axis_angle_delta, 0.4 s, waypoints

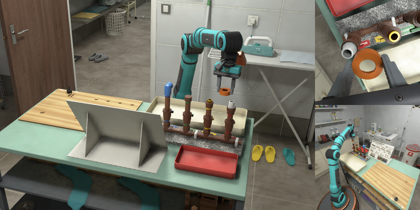R 442 622 1145, 0 0 -100, 38 -92 0, 49. Base. Camera 1664 1472 1811, -61 -65 -46, -73 68 2

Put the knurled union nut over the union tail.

position: -0.1 4.3 -0.6; rotation: -0.01 0.01 1.00 9.9; gripper: 3.9
base: 0.0 0.0 0.0
